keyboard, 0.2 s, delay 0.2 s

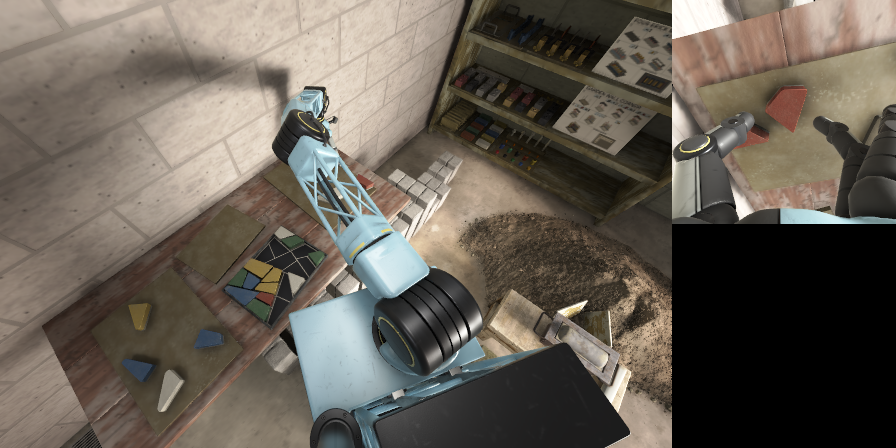R -75 940 969, 2 100 -3, 53 -4 -85, 82, tips 0 -53 176, 30 124 157, 0 52 178, -30 125 157. Base. Camera 1024, 0 85 52, 100 0 0

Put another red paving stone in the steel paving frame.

> f14 x15 thumb 0 4 0 middle 0 -3 0
